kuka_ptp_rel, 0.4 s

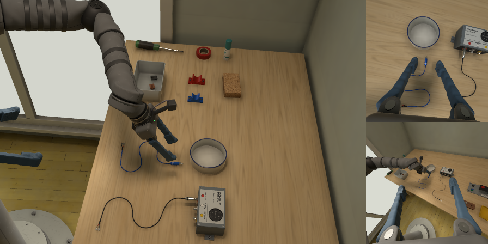R joints 68 52 -33 144 -127 90 12, 424 -86 423, 55 66 -50, 75 -66 -5, 124. L joints 76 40 -89 97 -157 91 51, 655 223 88, 48 13 -87, 25 -97 0, 52. Camera 871 -519 1103, -16 64 -75, 96 28 4

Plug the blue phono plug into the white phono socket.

L: PTP_REL {A1 0.19, A2 -0.74, A3 -1.66, A4 -1.99, A5 0.77, A6 -2.18, A7 1.41}
L: GRIP(28.0)
